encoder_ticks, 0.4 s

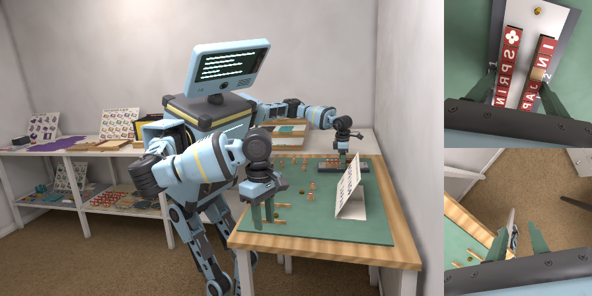R joints 113 54 -77 85 -90 104 39, 540 -374 214, 0 1 -100, -14 -99 -1, 36. L joints 88 81 -78 96 -94 79 -143, 424 529 42, 0 0 -100, 39 -92 0, 77. Torso joints 447. Base. Camera 942 -953 633, -64 71 -29, 76 64 -11
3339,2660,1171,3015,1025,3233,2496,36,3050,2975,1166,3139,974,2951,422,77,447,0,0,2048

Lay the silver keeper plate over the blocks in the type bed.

3340,2658,1171,3015,1024,3234,2498,36,3045,2976,1164,3134,980,2939,415,90,447,0,0,2048
